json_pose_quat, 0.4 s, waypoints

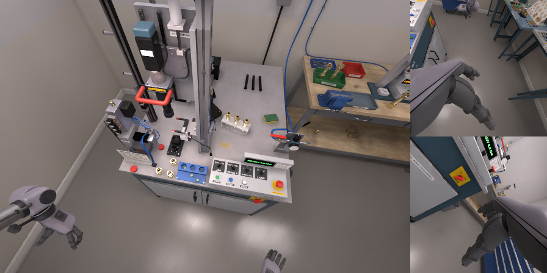R 179 -329 835, 13 -48 -87, 95 -18 24, 96, tips 15 -12 123, 26 105 124, 5 106 125, -16 106 122, -40 102 103. L 108 559 1126, -67 25 -70, -13 89 43, 96, tips 15 12 123, 26 -105 124, 5 -106 125, -11 -40 66, -27 -37 59. Base. Head 11 59. Camera 227 13 1884, 51 10 -85, 19 -98 0
{"right": {"position": [0.179, -0.329, 0.835], "rotation": [0.236, 0.763, 0.594, -0.098], "gripper": 0.096, "thumb": [0.015, -0.012, 0.123], "index": [0.026, 0.105, 0.124], "middle": [0.005, 0.106, 0.125], "ring": [-0.016, 0.106, 0.122], "little": [-0.040, 0.102, 0.103]}, "left": {"position": [0.108, 0.559, 1.126], "rotation": [0.336, 0.140, -0.912, -0.186], "gripper": 0.096, "thumb": [0.015, 0.012, 0.123], "index": [0.026, -0.105, 0.124], "middle": [0.005, -0.106, 0.125], "ring": [-0.011, -0.040, 0.066], "little": [-0.027, -0.037, 0.059]}, "base": [0.000, 0.000, 0.000], "head": [0.186, 1.024]}

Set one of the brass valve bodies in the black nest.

{"right": {"position": [0.178, -0.329, 0.835]}, "left": {"rotation": [0.337, 0.140, -0.912, -0.187], "thumb": [0.015, 0.013, 0.124], "index": [0.026, -0.106, 0.125], "middle": [0.005, -0.107, 0.125], "little": [-0.027, -0.038, 0.060]}, "base": [0.064, -0.080, 0.008]}
